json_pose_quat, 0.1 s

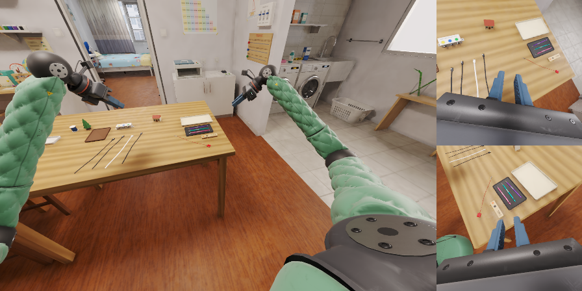R 802 -435 185, 36 62 -70, 87 -49 1, 19. L 848 102 248, 42 -50 -76, -68 -73 9, 21. Camera 141 -38 487, 72 -33 -61, -41 -91 0
{"right": {"position": [0.802, -0.435, 0.185], "rotation": [0.191, -0.795, -0.466, -0.338], "gripper": 0.019}, "left": {"position": [0.848, 0.102, 0.248], "rotation": [0.168, 0.878, -0.330, 0.304], "gripper": 0.021}}

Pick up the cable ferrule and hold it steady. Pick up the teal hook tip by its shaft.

{"right": {"position": [0.823, -0.401, 0.172], "rotation": [0.191, -0.786, -0.490, -0.325]}, "left": {"position": [0.856, 0.063, 0.227], "rotation": [0.169, 0.931, -0.227, 0.233], "gripper": 0.020}}
